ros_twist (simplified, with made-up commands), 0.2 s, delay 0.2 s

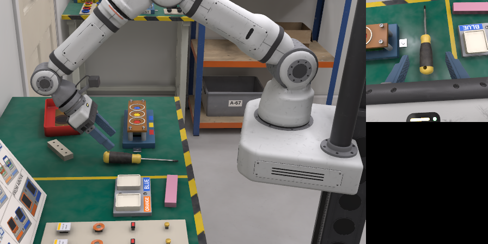R 511 186 79, -64 -17 -75, -27 96 1, 66. Base. Camera 135 1241 691, 15 -88 -45, -98 -19 4

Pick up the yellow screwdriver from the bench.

twist: {linear: {x: -0.034, y: -0.023, z: -0.145}, angular: {x: -0.01, y: -0.02, z: -0.08}}
gripper: {position: 0.046}
cmd_vel: {linear: {x: 0.000, y: 0.000}, angular: {z: 0.00}}
